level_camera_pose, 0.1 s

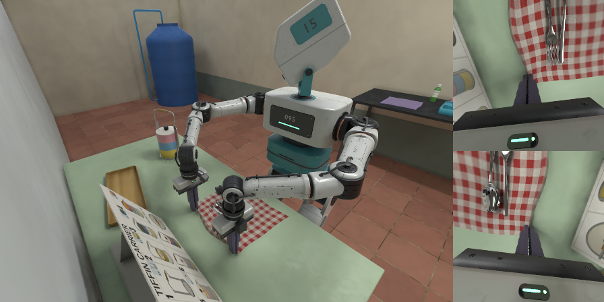R -150 653 655, 0 100 0, -78 0 -63, 4. L 9 653 461, 0 100 0, 78 0 62, 2. Base. Camera 666, -1 51 86, 100 2 0
R462663414500600500422500437004 L502663365500600500578500562002 B500500500

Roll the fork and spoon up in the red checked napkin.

R463664414500600501422500437007 L503664366500600500578500563005
